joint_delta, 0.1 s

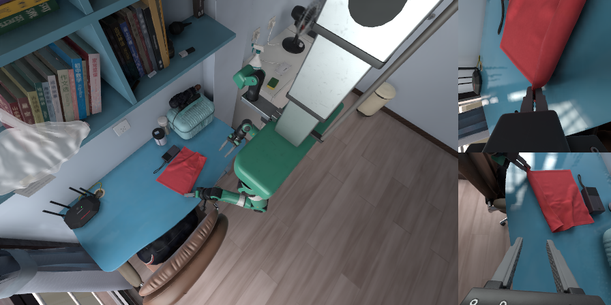R joints -18 1 122 -148 99 -56, 279 27 872, 15 60 -79, 99 -10 11, 44. L joints 28 -25 114 -5 -41 -69, 271 361 775, 63 40 -67, -41 -56 -72, 3. Torso joints 269. Base. Camera -55 499 2092, 23 -37 -90, -74 -66 8

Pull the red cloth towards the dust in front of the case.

R500501499500501500500 L500500500500500500525 B500500500
